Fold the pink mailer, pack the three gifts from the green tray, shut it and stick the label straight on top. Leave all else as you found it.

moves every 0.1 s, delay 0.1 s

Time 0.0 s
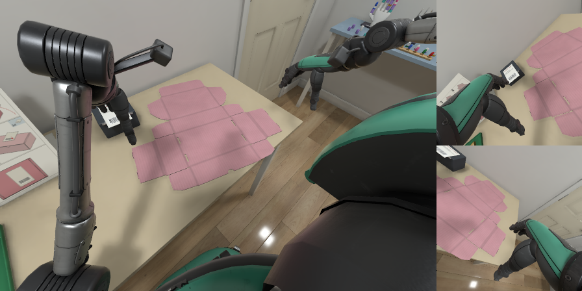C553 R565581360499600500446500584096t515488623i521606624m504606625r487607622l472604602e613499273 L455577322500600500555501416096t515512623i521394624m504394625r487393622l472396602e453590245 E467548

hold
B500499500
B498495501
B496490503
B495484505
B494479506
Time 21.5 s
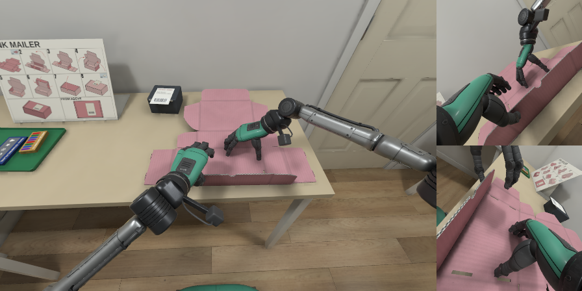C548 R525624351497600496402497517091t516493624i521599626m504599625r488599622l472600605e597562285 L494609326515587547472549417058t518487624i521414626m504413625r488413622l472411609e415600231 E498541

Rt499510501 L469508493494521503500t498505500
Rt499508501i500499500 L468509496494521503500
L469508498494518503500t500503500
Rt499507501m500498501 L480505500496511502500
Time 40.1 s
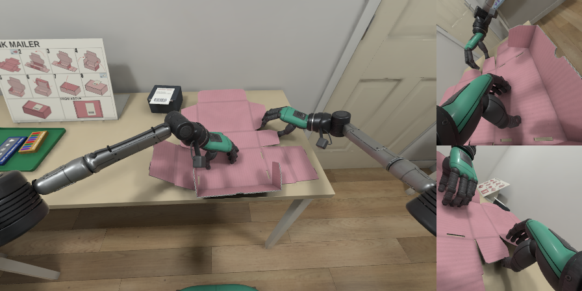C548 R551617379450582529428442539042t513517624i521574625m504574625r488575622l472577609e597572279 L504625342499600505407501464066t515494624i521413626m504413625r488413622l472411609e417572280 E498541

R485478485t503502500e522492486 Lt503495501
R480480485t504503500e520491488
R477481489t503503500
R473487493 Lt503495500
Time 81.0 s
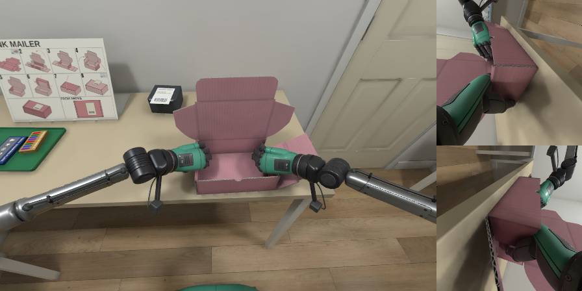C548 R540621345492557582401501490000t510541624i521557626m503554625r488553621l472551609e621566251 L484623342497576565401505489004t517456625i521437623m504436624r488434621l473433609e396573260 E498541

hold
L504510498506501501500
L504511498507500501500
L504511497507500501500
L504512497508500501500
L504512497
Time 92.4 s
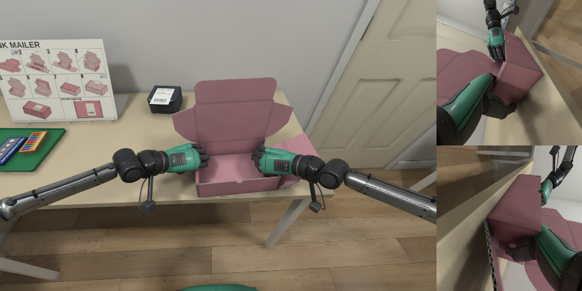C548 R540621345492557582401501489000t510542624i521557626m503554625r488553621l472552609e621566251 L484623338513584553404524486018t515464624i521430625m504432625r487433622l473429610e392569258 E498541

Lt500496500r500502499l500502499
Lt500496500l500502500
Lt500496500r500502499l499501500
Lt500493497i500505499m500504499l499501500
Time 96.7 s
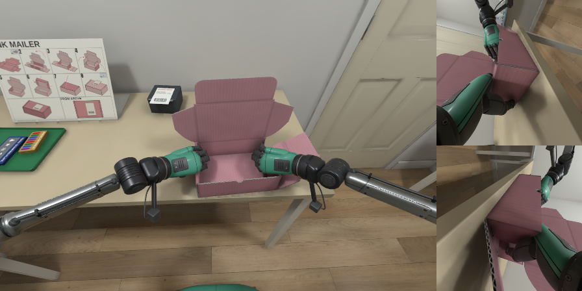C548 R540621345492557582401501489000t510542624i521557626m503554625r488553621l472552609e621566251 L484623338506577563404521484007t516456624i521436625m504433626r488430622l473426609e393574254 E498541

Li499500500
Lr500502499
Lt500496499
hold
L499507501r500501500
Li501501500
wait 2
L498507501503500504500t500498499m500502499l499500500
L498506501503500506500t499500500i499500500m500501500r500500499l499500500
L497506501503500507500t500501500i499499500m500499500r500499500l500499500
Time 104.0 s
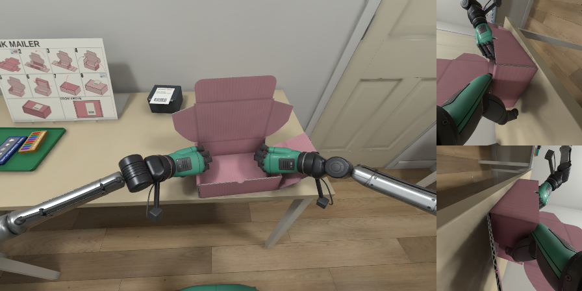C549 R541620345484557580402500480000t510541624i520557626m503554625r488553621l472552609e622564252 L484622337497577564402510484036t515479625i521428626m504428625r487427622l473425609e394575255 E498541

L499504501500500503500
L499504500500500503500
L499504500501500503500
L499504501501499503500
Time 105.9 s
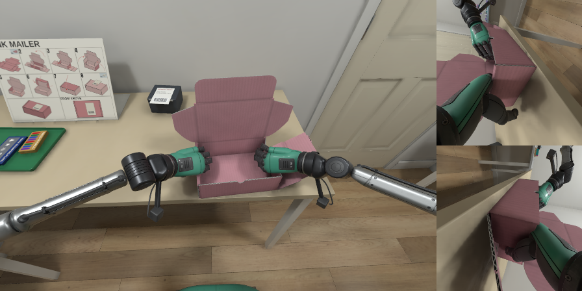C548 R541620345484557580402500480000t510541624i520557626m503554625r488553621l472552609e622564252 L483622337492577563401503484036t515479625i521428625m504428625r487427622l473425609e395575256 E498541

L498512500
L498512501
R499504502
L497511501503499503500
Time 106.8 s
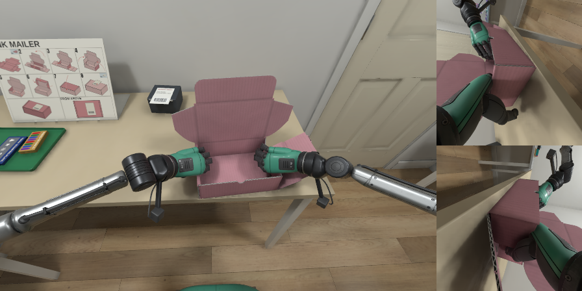C548 R541620345484557580402500480000t510541624i520557626m503554625r488553621l472552609e621564252 L483622337492577563401503483036t515479625i521428625m504428625r487427622l473425609e395576256 E498541

Rm501494497 L503504501503500503500i500504500m500505500r500505500l500504500
L504502501t500495500i500506500m500499500r500499500l500505500
L504503501503499503500t500495500i500506500r500499500l500505500
Rt503516494i499491497m500496498 L504504501i500506500r500498500l500505500
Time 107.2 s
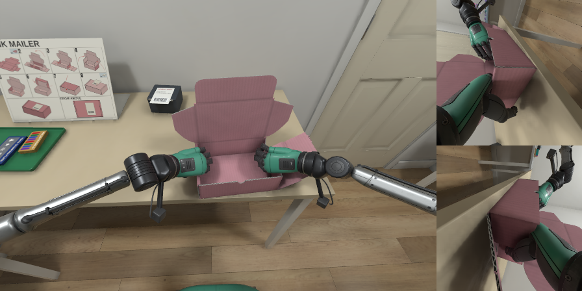C549 R541620345483557581402500480000t510542624i521557626m504554625r488553621l472552609e622564251 L484622336491577563401502483025t515472625i521432626m504432625r487431622l473430610e396576256 E498541

R500504502501498500500t501506498i500497499m500498499l500499500 L503504501503500501500t500496500i500506500l500506500
Rt500499500i500501500m500501500r500501500l500501500 L502505501t500495500i500506500l500506500
R500503502501498500500t500499500i500501500m500501500r500502500 Lt500495500i500501500l500506500
R499501502500499500500t500498500i500502500m500502500r500503500l500502500 Lt500495500i500500499l500506500
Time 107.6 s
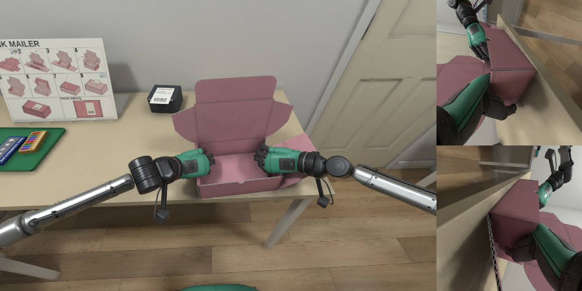C549 R541620345483557580402500479001t510540624i522558626m504554625r488553621l472552609e621564251 L486623337490575565401501483018t515467625i521439626m504430626r487429622l473438610e398578256 E498541

R498495500495502500500t500498500i500502500m500502500r500503500l500503500 L500504501t500495500l500501500
R498487498490506499500t501494500i500505499m500506500r500506500l499507500 Lt500495500
R498481496486510499500t503488500i500509499m500510500r500509500l500512500 Lt500496498i500503499m500502499r500501500l500498499
R500480495485512498500t504484500i500513499m500512499r500514501l500516500 Lt501488495i500507498m500504499r500502499
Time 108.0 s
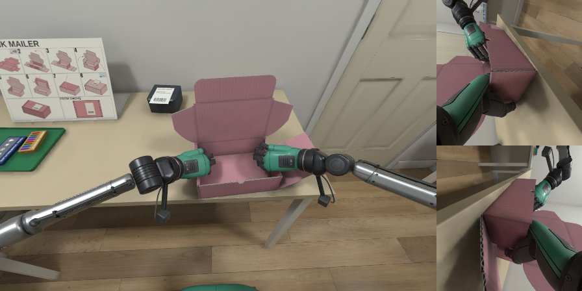C549 R540618344486563577402500482007t510537624i522561626m504558625r488557621l472556609e622561253 L486623337490575565401501483014t515463625i521439625m504430626r487429622l472440610e397578256 E498541

R502481496485512499500t503483500i500516500m500513500r500517501l501520500 Lt502481492i499510497m500506499r500503499
R504480497485512500500t502486500m500514500r500512501l501515500 Lt502480492i499510497m500505499
R505479498485513501500t501492500r500509500l501510500 Li499511497l501501500
R505479497486514502500 Lr500501500
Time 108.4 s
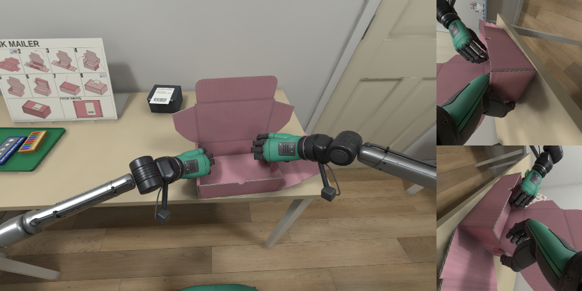C549 R542611341500578563400500499043t514518624i522578625m504574625r488575622l472578610e623557255 L486623337489575565401501483007t515460624i521440625m504435624r487432621l472438609e398578256 E498541

R506479497486514503500 Li500512496m500501500
R506479498486513503500 Li500513496r500501500l500501500
R506479498486513503500e500491506
R505480498486513503500
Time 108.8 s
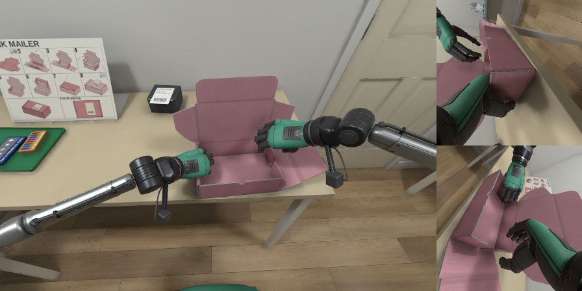C549 R544603339508589546402499518050t515514624i522580625m504579625r488579622l473582610e623554256 L486623337489575565401501483006t515460624i522441625m504437624r487433621l473438609e398578256 E498541

R506480498486514503500
R506480499486513503500
R511483499487513505500
R515488500488513507500
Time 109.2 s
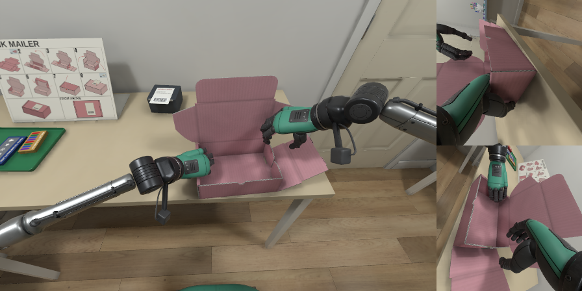C549 R547594337511596526407500537050t515514624i522580625m504579625r488580622l473582610e623551258 L486623337489575565401501483006t515460624i522441626m504437624r487433621l472438609e398578256 E498541

R519491500489513508500
R520493500489513509500
R521494500489514509500 L499504500501500501500
R520494500489514509500
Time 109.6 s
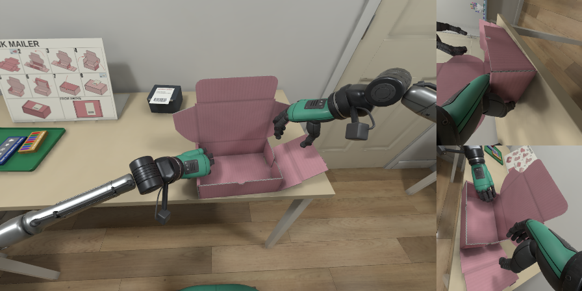C549 R554590336503600509416498554050t515514624i522580625m504579625r488580622l473582610e625548256 L486623337489575565401501483006t515460624i522441626m504437624r487433621l472438609e398578256 E498541

R520493500489513509500
R521494500489513509500
R521494500489513509500
R521494500489513509500
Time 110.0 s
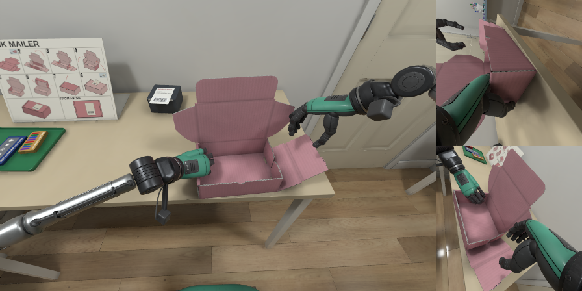C549 R561587335490599494428497569050t515514624i522580625m504579625r488580622l473582610e627545252 L486623337489575565401501483006t515460624i522441626m504437624r487433621l472438609e398578256 E498541

R521496500489513509500
R522501500490513509500
R525511501491513511500
R528521502492513512500 Lt503482493i498513495m500501500r500501500l500502499
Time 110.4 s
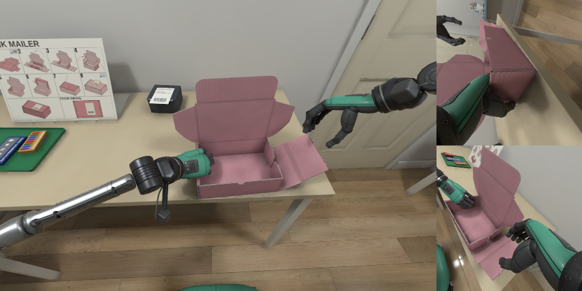C549 R569585335475595482442500582050t515514624i522580625m504579625r488580622l473582610e628543248 L486623337489575565401501483006t515460624i522441626m504437624r487433621l472438609e398578256 E498541

R529527502493513512500
R528527502494512511500
R519518501496509508500
R508508501
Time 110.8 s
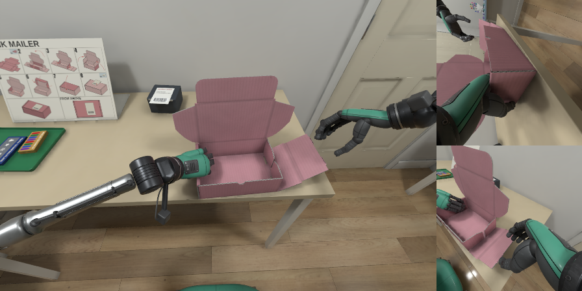C549 R580594335456587479458500591050t515514624i522580625m504579625r488580622l473582610e629542244 L486623337489575565401501483005t515460624i521441625m504438624r487434621l472439609e398578256 E498541

hold
R499500500
R500502500
R509517497500501499500
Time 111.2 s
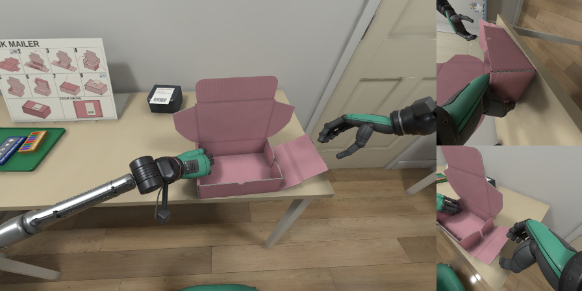C549 R582596336452585480461500592050t515514624i522580625m504579625r488580622l473582610e630542243 L486623337489575565401501483005t515460624i520441625m504438624r487434621l472439609e398578256 E498541

R517533495499503499500 L499505500
R506534495499504499500 L499506500
R485521498500502499500
R469500501501500497500 L499506500
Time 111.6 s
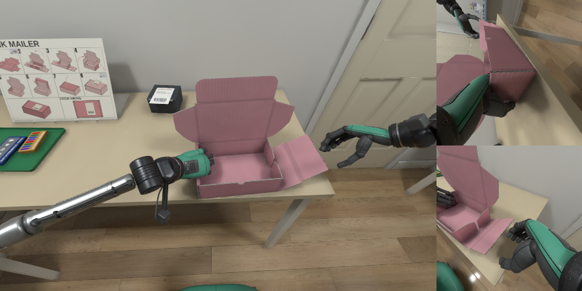C549 R586606334452586481464501593050t515514624i522580625m504579625r488580622l473582610e629543243 L486623337489575565401501483005t515460624i520441625m504438624r487434621l472439609e398578256 E498541

R462484502502499495500
R458478501503498492500
R456481499504498490500i499500500
R456487498505498488500
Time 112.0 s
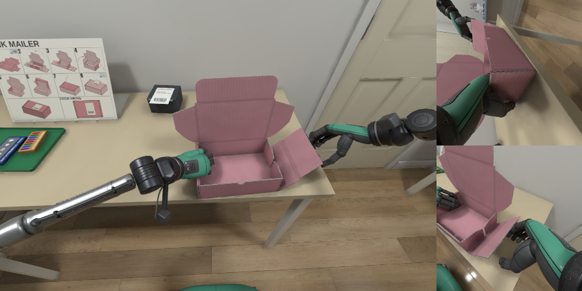C549 R572603334458589482464502593050t515514624i521580625m504579625r488580622l473582610e629543244 L486623337489575565401501483005t515460624i520441625m504438624r487434621l472439609e398578256 E498541

R457493497506496486500e495507516
R464496499506492487500
R471496502506488488500
R479499503506485489500i501500500
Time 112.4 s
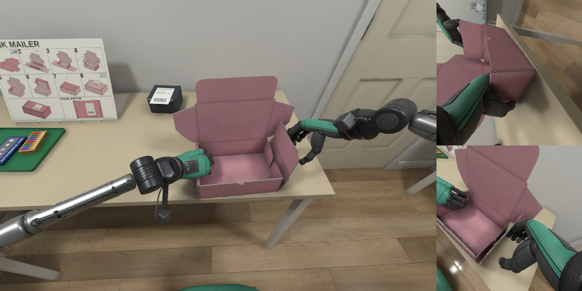C549 R556600333476596487458502591050t515514624i520579625m504579625r488580622l473582610e627546250 L486624337489575565401501483005t515460624i520441625m504438624r487434621l472439609e398578256 E498541

R484501502506484490500
R486505501506484491500
R486508500507484492500
R486512500507483493500
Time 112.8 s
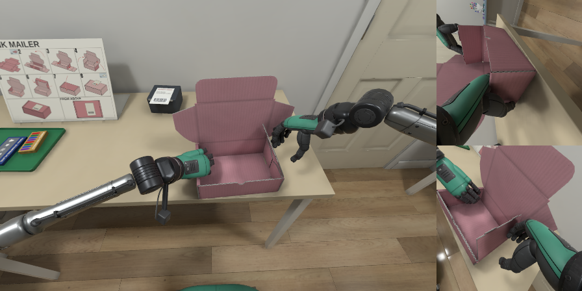C549 R550600334493600493440502580049t515514624i520577625m504579625r488580622l473582610e624551257 L486624337489575565401500483005t515460624i520441625m504438624r487434621l472439609e398578256 E498541

R488514500506483493500i502503501
R491514501505482494500i502504501 Lt504483493i500514494r500501500l500501500
R493513502505482496500i502505501
R496511503505482497500
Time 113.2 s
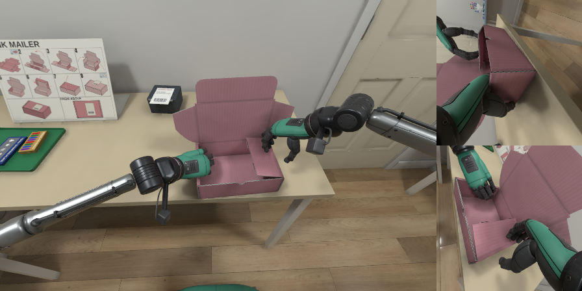C548 R545604335503600502423501564049t515514624i521577625m504579625r488580622l473582610e622554260 L486624337489575565401501483005t515460624i521441625m504438624r487435621l472439609e398578256 E498541

R497509503505481497500i501504500
R499508503505481497500
R499508504505481498500i500502500
R499509504505482498500i499500500
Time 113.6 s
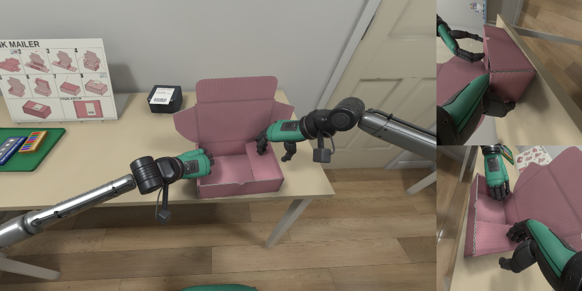C549 R544607337506599511409500542050t515514624i522581626m504578625r488580622l473582610e620556262 L486623337489575565401501483005t515460624i521442625m504438624r487435621l472439609e398578256 E498541

R499509504505482499500i499498500m500502501
R500510504506482499500
R500510504506482499500m500503501
R501511504506482499500
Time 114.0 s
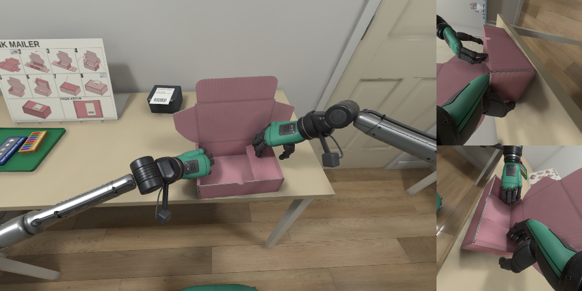C548 R543609338503598519402499520050t515514624i521581626m504578624r488580622l473582610e619558263 L486623337489575565401501483005t515460624i521442625m504438624r487435621l472439609e398578256 E498541

R501510504506483499500i500499500
R501508502504489499500m500499500
R501505501501495500500
Ri500499500
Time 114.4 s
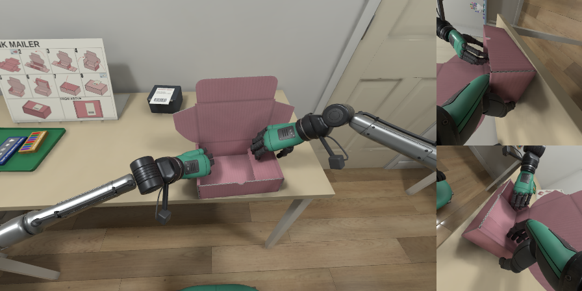C549 R543612340498596529400500494051t515514624i521580626m504580625r488580622l473582610e617560265 L486623337489575565401501483005t515460624i521442625m504438624r487435621l472439609e398578256 E498541

hold
hold
R501507502501500499500t500502500m500498500r500498500
R500512504502500499500t500505500m500495500r500495500l500497500
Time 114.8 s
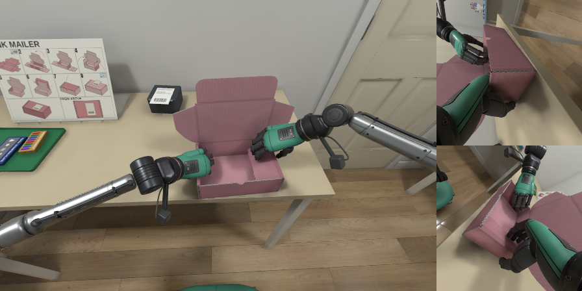C548 R542613340497596529400499493050t515514624i521580625m504580625r488580622l473582610e617560265 L486623337489575565401501483005t515460624i521442625m504438624r487435621l472439609e398578256 E498541

R500515504502499500500i501500500m500495500r500495500
R500515504502499500500t500504500m500499500r500495500l500497500 Lt503484494r500501500l501502500
R501514503503500500500t500504500m500501500r500495500l500497500
R503513502r500495500l500497500
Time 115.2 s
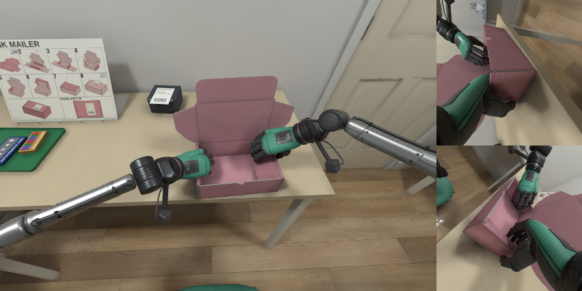C548 R542616341497595531400499492044t515518624i521580625m504576625r488575622l473579610e616562265 L486623337489575565401501483005t515460624i521442625m504438624r487435621l472439609e398578256 E498541

R504512500502500500500t500503500i499500500r500495500l500497500
R504512500502500500500t500503500r499500500l500497500
R505510500503500500500t500503500l500497500
R506508501503500500500t500503500l500496500
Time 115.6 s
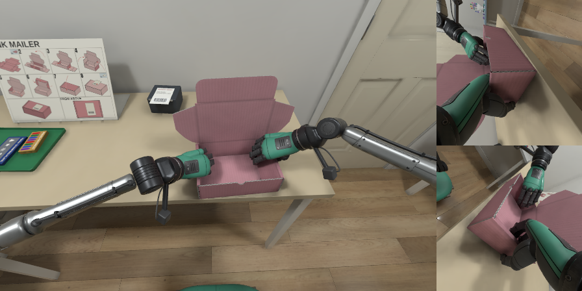C548 R543621342496594535400499491041t515523624i521580625m504577625r487570622l473575610e616563264 L486623337489575565401501483006t515460624i521442625m504438624r487436621l472439609e398578256 E498541

R505507501503500500500t500503500r501499500l500496500
R505507501503500500500t500503500r501499500l500496500
R505505500503501502500t500503500l500495500
R506505501503501505500t500503500l500495500
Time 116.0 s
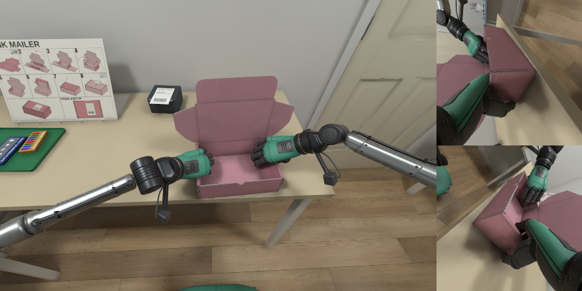C548 R544623342495592540400499491038t515526624i520581625m504577625r487573622l472570610e617564262 L486623337489575565401501483006t515460624i521442625m504438624r487436621l472439609e398578257 E498541

R506504501502501507500t500503500i501500500l500494500
R506502501502501507500t500503500r500498499l500499499
R507501501503501507500t500503500
R507500502503502507500t500491500i500491500m500495500r500499499l501504499e505497492
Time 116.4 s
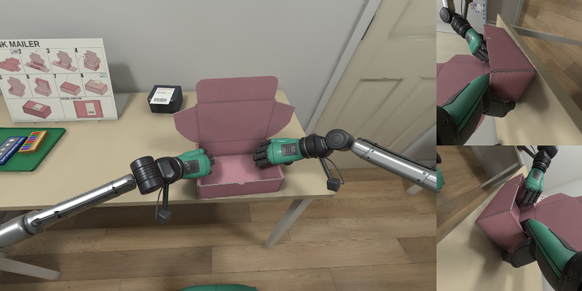C549 R545624342488590543401491491035t515529624i521582625m504578625r487574622l472569610e619564258 L486623337490575565401501483006t515460624i521441625m504438624r487436621l472439609e398578256 E498541

R506499502505502504500t500488500l500506500
R505498502508502500500t501486501m500495500r501498500l500506500
R504498501509502498500t501490500i500494500m500494499r501497500l500503500
R505497501510502497500t501494500i500492499m500493498r501496500l499500500
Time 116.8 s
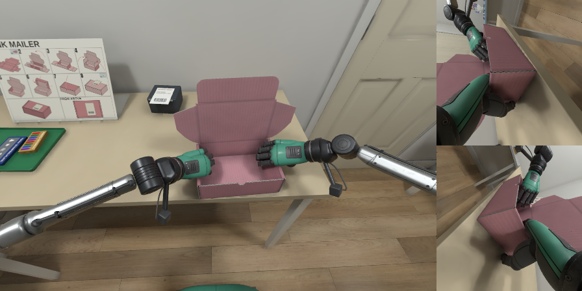C549 R546623342483585549401486491041t515521624i521578626m504577626r487575622l473575609e620563255 L486623337490575565401501483005t515460624i521441625m504438624r487436621l472439609e398579256 E498541

R505497501510502497500t500501500i499491499m500492498r500496499l500499500
R505497501509502498500t500504500i499490499r500496499l500499500
R505498502506501499500m501492498 Li499516494m500500499r500501500l501503499
Rt500503500i499489498m501492498
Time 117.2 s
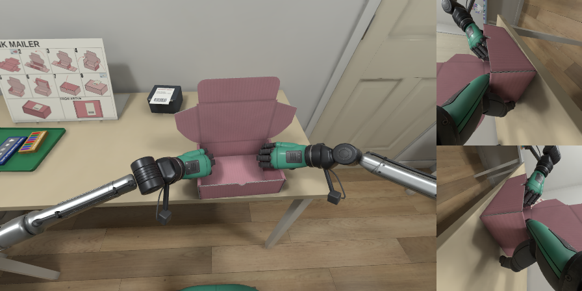C549 R546622342487579560401490491043t515518624i522577626m504575626r488573622l472575609e622561253 L487623337490575565401501484005t515459624i522441625m504438624r487436621l472438609e398579256 E498541

Ri499488498m500492498
Rm500491497
Ri498487498
Rr499499500
Ri499487497m500491497
Ri499486497
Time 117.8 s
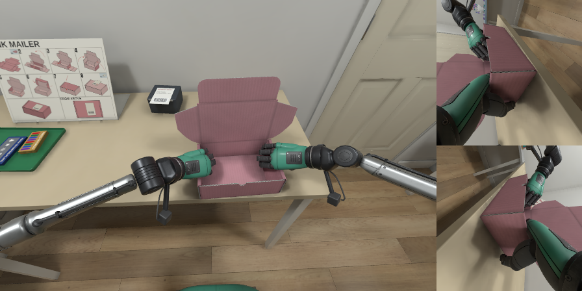C549 R546622342487578561401491491038t515521624i521575626m504574626r488572621l473575609e622561252 L487623337490575565401501484005t515459624i522441625m504437623r487437621l473438609e398579256 E498541

R505499503t500502500i500492499m500496499l500497500
R505499503499502500500t500504500i500497500m500499500r501500500l500495500
R504498502496502501500t500504500i500498500m500499500l500495500
R503498501494501502500t500504500m500499499l500495500
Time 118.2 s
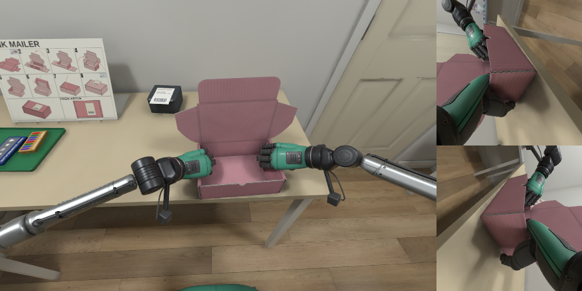C549 R546622342487578561401491491037t515523624i521576626m504574626r487572622l473573609e622561252 L487623337490575565401501484005t515459624i522441625m504437623r487437621l473438609e398579256 E498541

R503498500494501502500t499504500i500497499m500498499l500495500
R502499500493501502500t499504500m500498499r500499500l500495500
R502499500494501502500t500504500m500499499l500501500
R502499500495501502500t500503500i500499500m500499500r500499500l500501500
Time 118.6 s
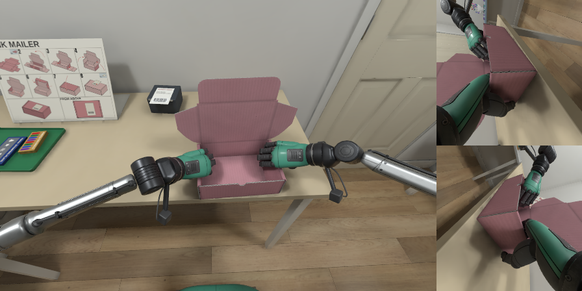C549 R546622341486583554401487493033t515528624i521576626m504575626r488573622l472568609e622561253 L487623337490575565401501484005t515459624i522441625m504437623r487437621l473438609e398579256 E498541

R503500500497501502500t500503500
R503500501498500502500t500503500m500499500
R503500501498500503500t500503500
R503500501498500503500t500503500m500499499r500499499l500499500
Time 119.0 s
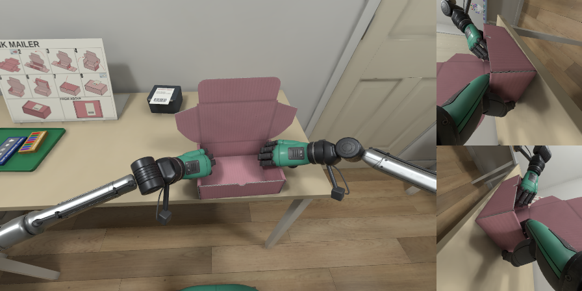C549 R547622341484585551401485494030t515531624i521577626m504576626r488574622l473571609e622562253 L487623337490575565401501484005t515459624i522441625m504437623r487437621l473438609e398579256 E498541

R503501501498501503500t500503500l500499500
R503501502498501502500t500503500l500499500
R503500502498500502500t500503500m500499500r500499500l500499500
Rt500503500r500499500l500499500
